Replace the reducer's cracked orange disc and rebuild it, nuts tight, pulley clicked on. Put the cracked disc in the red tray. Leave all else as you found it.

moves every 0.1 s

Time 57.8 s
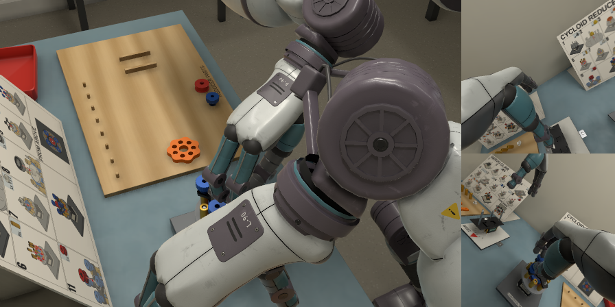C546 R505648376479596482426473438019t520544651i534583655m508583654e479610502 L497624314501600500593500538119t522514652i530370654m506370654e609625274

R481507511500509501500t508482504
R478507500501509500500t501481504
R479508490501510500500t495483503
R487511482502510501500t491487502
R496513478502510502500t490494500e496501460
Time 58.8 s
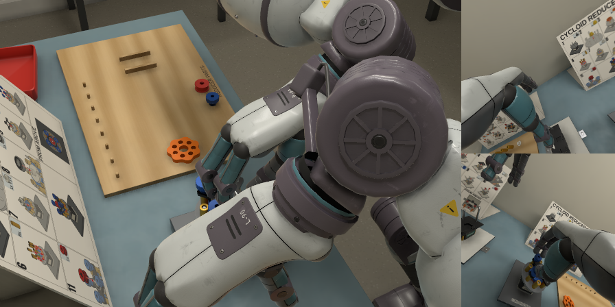C546 R505647374475596491410473466022t514541650i534583655m508583654e478604484 L497624314501600500593499538119t522514652i530370654m506370654e609624274

R500507521500510502500t516492503e502476503
R488506518500510500500t512487504e504473507
R482506512501509500500t506485504e503476507
R484507508t499486503e503480506
R490509506502502500500t495489502e504485504
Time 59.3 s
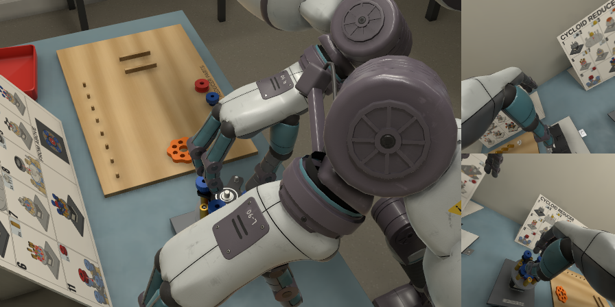C546 R501646381474596493406473478032t536531653i534583655m508583654e480591487 L498624314500600500593500538119t522514652i530370654m506370654e609624274

R493511505t494491502
R495511504t491493502
Rt488494501
Rt485495501
Rt483495501
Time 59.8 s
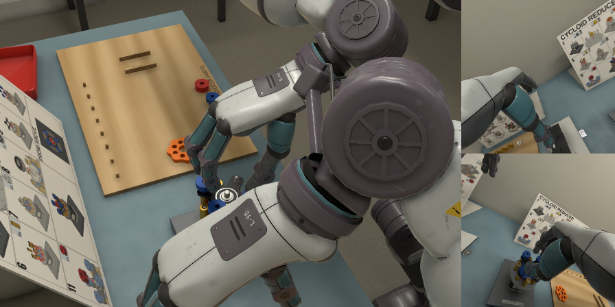C546 R501646381475596492406474479033t537530654i534583655m508583654e480589489 L497624314500600500593500538119t522514652i530370654m506370654e609624274

R497512501t481496500e501497494
R496513498t479496500e502491491
R489513493t478497500e503485491
R483513489t476498499e503490489
R487514484t477500498e501497483
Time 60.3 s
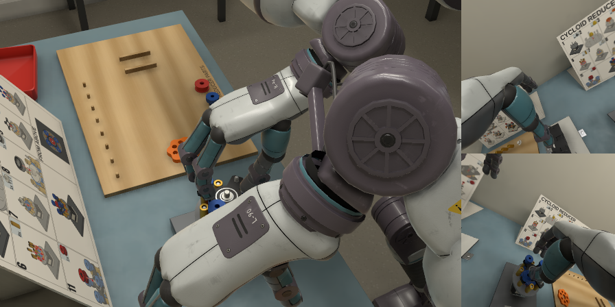C546 R499646377475597493406474479038t520524654i534583655m508583654e482583486 L498624314500600500593500538119t522514652i530370654m506370654e609624274

R496515481502500502500t482504497
R505515484t488508498
R513514491t497510499e501501477
R516511503t502509500e504490486
R516509513t508504501e506480496
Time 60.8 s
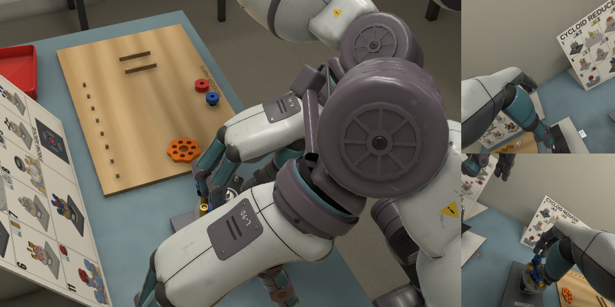C546 R504648373474597494406474479021t504541650i534583655m508583654e483581476 L497624314501600500593499538119t522514652i530370654m506370654e609624274

R508507519t510497502e504485508
R499505522t509490504e500496519
R488505519t508486504e498502524
R480505512t505483504e499503520
R477507501t500483503e499504510
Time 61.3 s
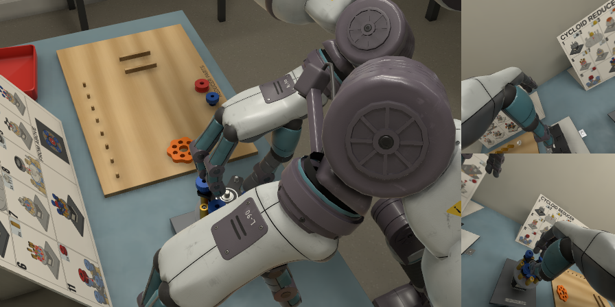C546 R501647380474596493406473479028t528535653i534583655m508583654e483577485 L497624314500600500593500538119t522514652i530370654m506370654e609624274

R478509490t496487502e499504498
R486512481t493493501
R496514478t495500501
R507515481t501505501
R515514488t508508501e501503473
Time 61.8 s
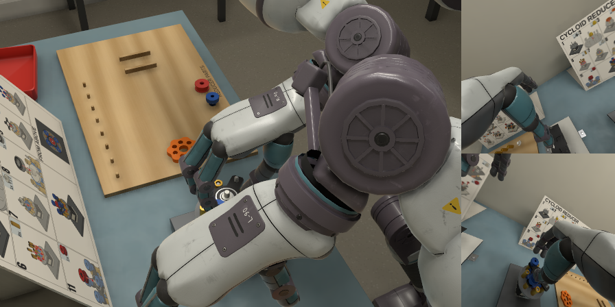C546 R500647372476597495406475479035t509528653i534583655m508583654e483577480 L497624315501600499593500538119t522514652i530370654m506370654e609624274

R518512500t512505501e502500482
R517509510t517501502
R510507517t518495503
R501505519t517488504
R491505516t513483504
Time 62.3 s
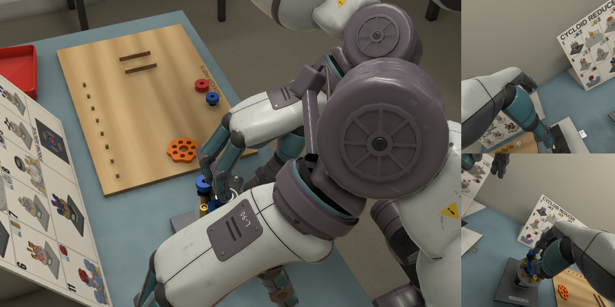C546 R504648378473596494406472479017t525546651i534583655m508583654e483577481 L497624314501600500593499538119t522514652i530370654m506370654e609624274

R483505509t506480504e499501518
R479507498t500480503
R480509488t497482502
R488512481t496488501
R497513478t496495500e500504474
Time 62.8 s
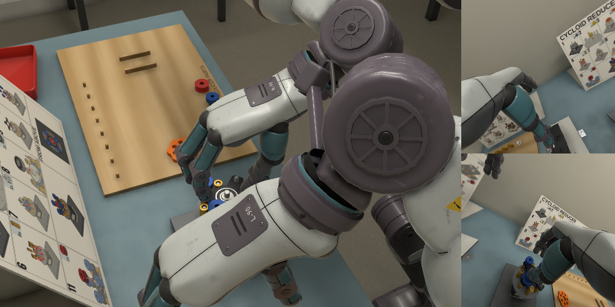C546 R498646375475597494406474479041t521522654i534583655m508583654e483577484 L497624315500600499593500538119t522514652i530370654m506370654e609624274

R508514481t499501500e501502471
R516513487t505504501e501503473
R519511499t512503502e502502481
R518509508t517499503
R511507516t519493503
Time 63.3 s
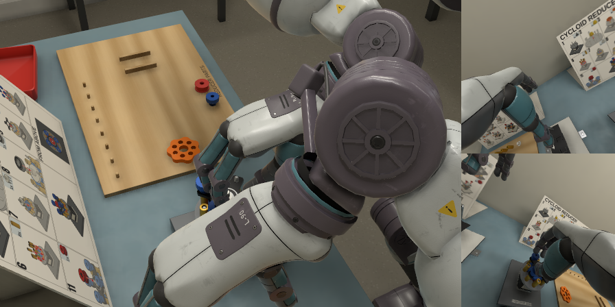C546 R504648375473596494406473478019t516544651i534583655m508583654e484577478 L496624314501600500593499538119t522514652i530370654m506370654e609624274

R502505519t518486503
R492505516t514481504
R484505509t507478504e499503517
R480506498t501479503e500502507
R480508488t499481502e500503495
